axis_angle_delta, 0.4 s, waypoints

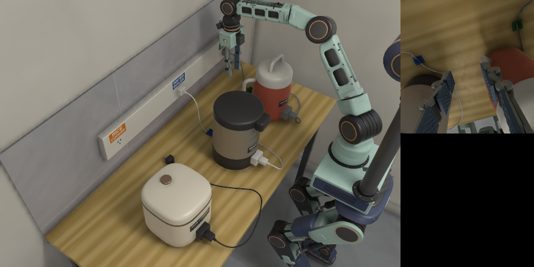R 596 -83 244, -12 1 -99, -9 -100 0, 47. Base. Camera -53 1115 1273, 39 -57 -73, -82 -57 1

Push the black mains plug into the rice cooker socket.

position: 0.0 0.0 0.0; rotation: -1.00 -0.06 0.07 0.1
base: 0.0 4.5 0.0
